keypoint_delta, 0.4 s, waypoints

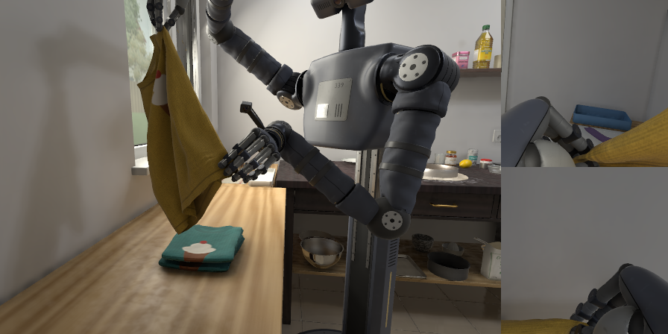R -197 -202 674, -32 95 5, -82 -25 -51, 0, tips 15 40 125, 21 53 126, 2 48 126, -13 47 122, -28 49 109. L -44 86 512, -68 52 -51, -29 45 85, 0, tips 15 -37 125, 21 -50 126, 5 -49 126, -13 -47 122, -28 -49 109. Base. Camera 1206, 0 17 99, 100 0 0

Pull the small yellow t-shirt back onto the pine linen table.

R454559608490498495490496495t505539478i498476489m503488493r500500500l500500500 L477413506530518482516507488t505462480i497522489m500511493r500500500l500500500 B500500500
